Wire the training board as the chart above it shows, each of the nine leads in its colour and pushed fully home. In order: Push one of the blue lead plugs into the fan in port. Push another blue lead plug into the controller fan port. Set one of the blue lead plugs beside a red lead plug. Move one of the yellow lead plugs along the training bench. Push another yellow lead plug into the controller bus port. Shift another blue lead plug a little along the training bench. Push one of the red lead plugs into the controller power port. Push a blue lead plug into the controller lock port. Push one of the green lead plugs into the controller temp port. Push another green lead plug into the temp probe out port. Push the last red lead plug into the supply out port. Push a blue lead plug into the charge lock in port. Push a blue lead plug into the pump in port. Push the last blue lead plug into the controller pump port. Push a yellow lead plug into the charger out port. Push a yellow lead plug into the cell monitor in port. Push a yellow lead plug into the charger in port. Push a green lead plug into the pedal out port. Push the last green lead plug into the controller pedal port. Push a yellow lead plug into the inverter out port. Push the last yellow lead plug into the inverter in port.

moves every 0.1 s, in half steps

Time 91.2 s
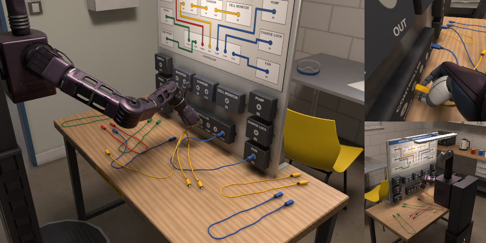C527 R515668580529574560557537427009t512525604i513556605m505538554r491536548l482535543e455624513

R464500473499512498500t501495501i500501500m500498505r501497504l501498505
Rm500499505r500499505l500499503
R490500495500502500500
Rm500501503r500500503l500500501
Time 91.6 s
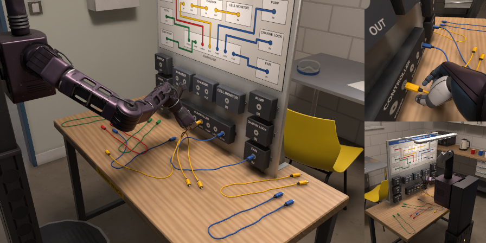C527 R511668577532574559554537424012t512522605i513557605m505536559r491534553l481534547e453625510

Rm500501503
R498498501t500506500i500495500m500500503r500499502l501499503
R497498503
Rt500506500i500494500r500500501
